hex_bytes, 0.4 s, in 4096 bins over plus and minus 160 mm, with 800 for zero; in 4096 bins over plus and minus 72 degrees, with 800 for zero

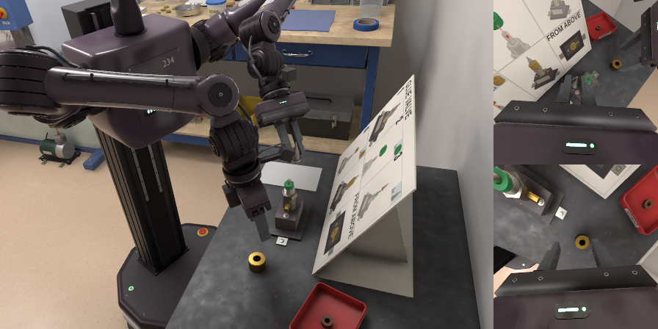R -14 570 561, 17 98 -3, 30 -8 -95, 55. L 72 498 709, 26 71 -66, -93 1 -36, 14. Base. Camera 670, -4 60 80, 100 7 0

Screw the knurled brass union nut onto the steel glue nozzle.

6DF8B09F488F73070E80B83B97C96F81E7FE7D7E48800800800
